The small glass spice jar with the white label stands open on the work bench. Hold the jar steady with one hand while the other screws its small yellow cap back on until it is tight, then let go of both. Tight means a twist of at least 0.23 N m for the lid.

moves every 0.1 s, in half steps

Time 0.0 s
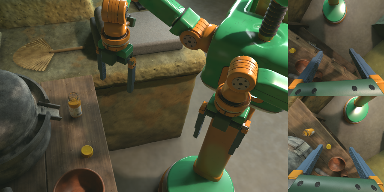C549 R487658395501600499587499451080e498607445 L549657350500600500587500450080e598610339

R502500502 L504500502
R502502500498508500500
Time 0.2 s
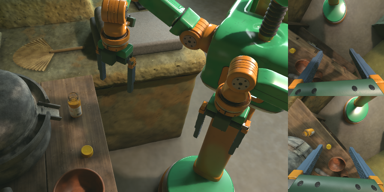C549 R487658395501600499587499451080e498607445 L549657351500600500587500450080e598610339

R500508498494520501496
R496516494488540501500 L502500500
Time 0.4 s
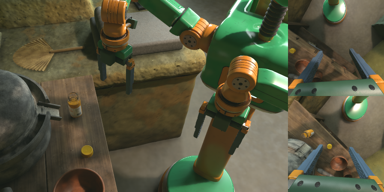C549 R486659395501600496581497442076e498608446 L549657350500600500587500450080e598610339

R489526491482564500494
R485532487478580496500
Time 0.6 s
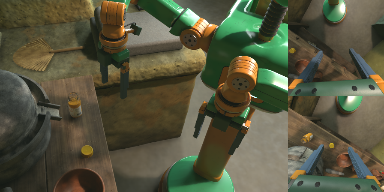C549 R485663393499599489563492423073e497611448 L549657350500600500587500450080e598610339

R483536487475588492496
R485536487475588490500e494558529
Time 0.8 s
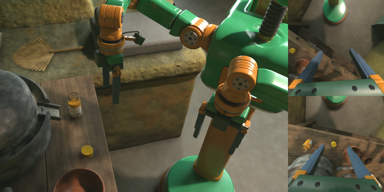C549 R482667392498598480534482408069e496618451 L549657350500600500587500450080e598610339

R487534487475584486500e513516531
R487532487474582482497e525482532
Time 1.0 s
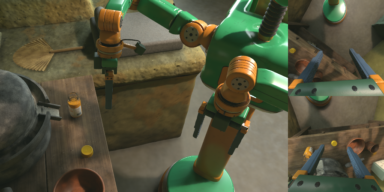C549 R481671390497596472503472404066e497620455 L549657350500600500587500450080e598610339

R487534489472584478500
R485534489472584474497
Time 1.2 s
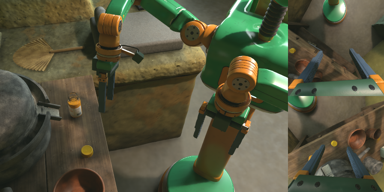C549 R479674388495593463471463412063e500618458 L549657350500600500587500450080e598611339

R483534489471584470500
R485534487471582466496
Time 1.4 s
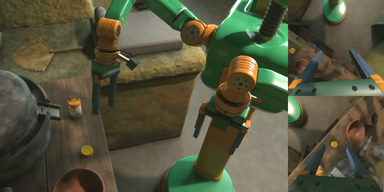C549 R477678387493589455441460430059e502617460 L549657350500600500587500450080e598611339

R485532487469580463500
R483536487469574461497
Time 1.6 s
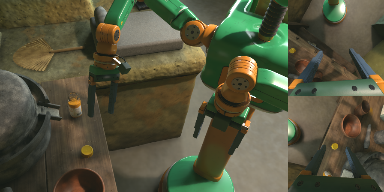C549 R475682385492585447418464455056e503616461 L549657350500600500587500450080e598611339

R481540488471568460500
R477550484475560464500
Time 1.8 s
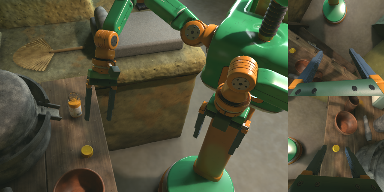C549 R473687384491580440405474480056e502618461 L549657350500600500587500450080e598611339

R470566482479550468500
R466576481482540471500
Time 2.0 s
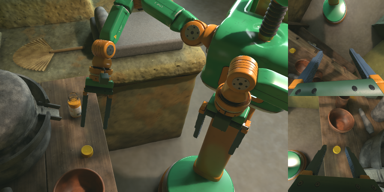C549 R469695381490576436401486499056e499622459 L549657350500600500587500450080e598611339

R464580479484534475500
R470568482486526481500
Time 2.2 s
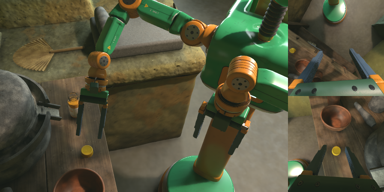C549 R465704379489574433401495511056e496629456 L549657350500600500587500450080e598611339

R481546490491516489500
R490524497496510494500
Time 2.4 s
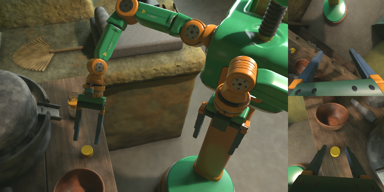C549 R463708378489572432401500516056e494633453 L549657350500600500587500450080e598611339

R498510500
hold
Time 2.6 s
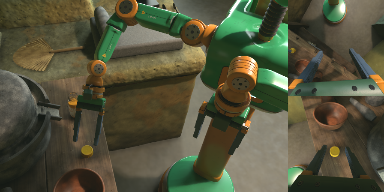C549 R463709378488572432402500517056e494634453 L549657350500600500587500450080e598611339

hold
hold
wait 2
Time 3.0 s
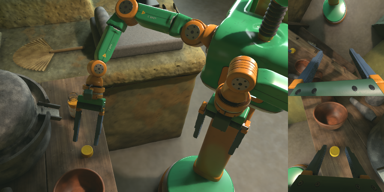C549 R463709378488572432402500517056e494634453 L549657350500600500587500450080e598611339

R506496501
hold
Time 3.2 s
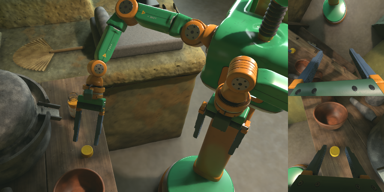C549 R463708378488572432402500517056e494634453 L549657350500600500587500450080e598611339

hold
hold
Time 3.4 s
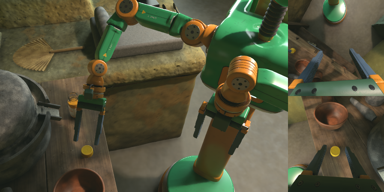C549 R463708378488572432402500517056e494634453 L549657350500600500587500450080e598611339

R502506498
R502516498500500500497
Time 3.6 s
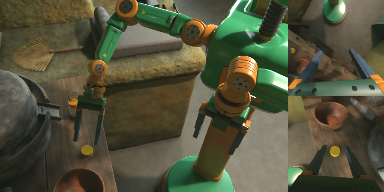C549 R463709378488572432401500517056e494634453 L549657350500600500587500450080e598611339

R502528496
R501538494
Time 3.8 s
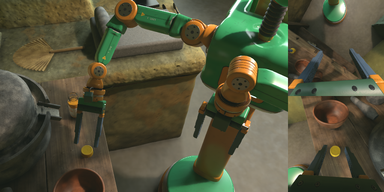C549 R463712378488572432401500517053e493636452 L549657350500600500587500450080e598611339

R501540494
R502536496
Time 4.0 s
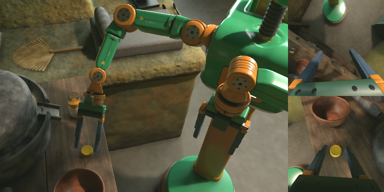C549 R463717377488572432401500517053e493639450 L549657350500600500587500450080e598611339

R502524500
R502512502
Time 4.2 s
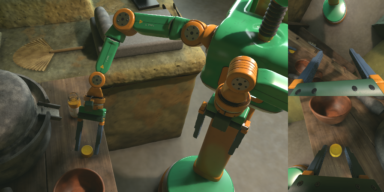C549 R463720376488572432402500517053e493641448 L549657350500600500587500450080e598611339

R502504502
hold
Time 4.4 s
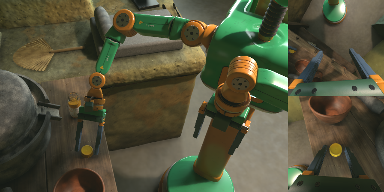C549 R463720376488572432402500517053e493642448 L549657350500600500587500450080e598611339

hold
R502500502498498500476
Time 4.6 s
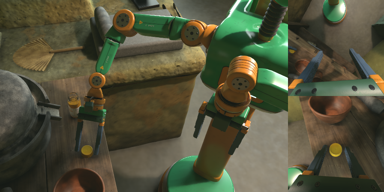C549 R463720376488572432402500517053e493642448 L549657350500600500587500450080e598611339

hold
R502498500500500500500
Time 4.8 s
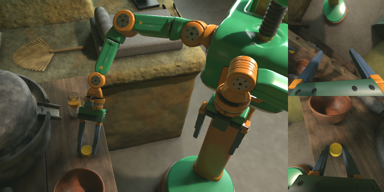C549 R463720377489572431401500517038e493642448 L549657350500600500587500450080e598611339

hold
hold
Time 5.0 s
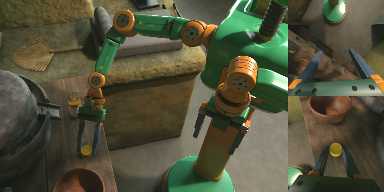C549 R463720376489572432401500517038e493642448 L549657350500600500587500450080e598611339

hold
R504492502
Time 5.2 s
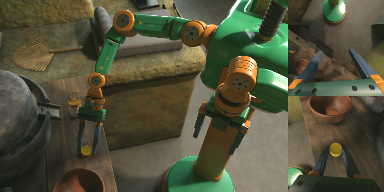C549 R463720376489572432401500517038e493642448 L549657350500600500587500450080e598611339

R504482502
R502470502
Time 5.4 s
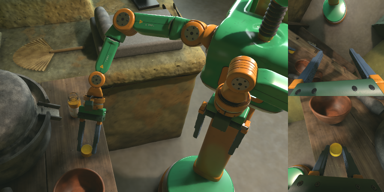C549 R463719376488572432401500517038e493641449 L549657350500600500587500450080e598611339

R502462502
R504466502500500500500
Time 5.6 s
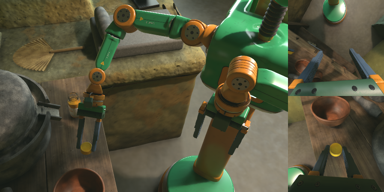C549 R463715377488572432401500517038e493638450 L549657350500600500587500450080e598611339

R504476500
hold
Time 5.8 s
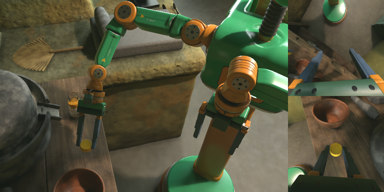C549 R463712377488572432401500517038e493637451 L549657350500600500587500450080e598611339

R502496500
hold
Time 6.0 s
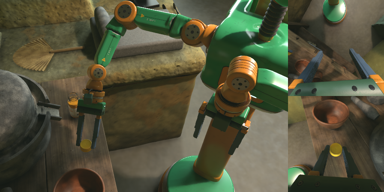C549 R463712377488572431401500517038e493637451 L549657350500600500587500450080e598611339

hold
R497488510500506500500
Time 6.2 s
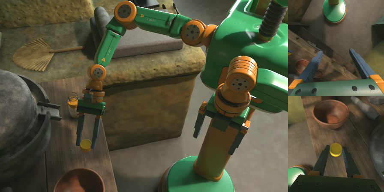C549 R463712377488572431401500517038e493637451 L549657350500600500587500450080e598611339

R490474523500516500500
R478456544502530500500
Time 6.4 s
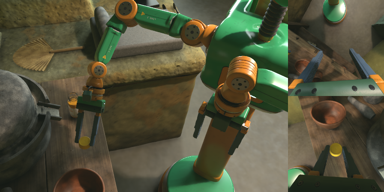C549 R462709379485572432403500522038e494634453 L549657350500600500587500450080e598611339

R467440561502540502500
R462430570500546502500
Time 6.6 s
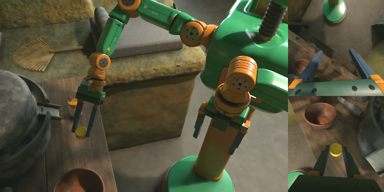C549 R458703386475572436407500537038e496626456 L549657350500600500587500450080e598611339

R462430572498548500500
R462446573498544500500
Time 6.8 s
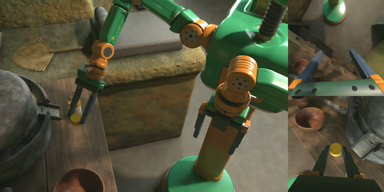C549 R453695393464572441415500552038e500616457 L549657351500600500587500450080e598611339

R460466576500542500500
R460484576500534500500
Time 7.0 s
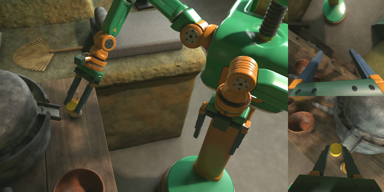C549 R449691401455572447424501565038e502611457 L549657350500600500587500450080e598611339

R466500569500526502500
R474506552500516502500
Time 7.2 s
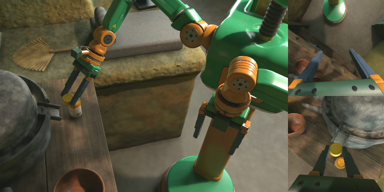C549 R445691408450571451430501572038e504611460 L549657350500600500587500450080e598611339

R485506533502510500500
R495504516
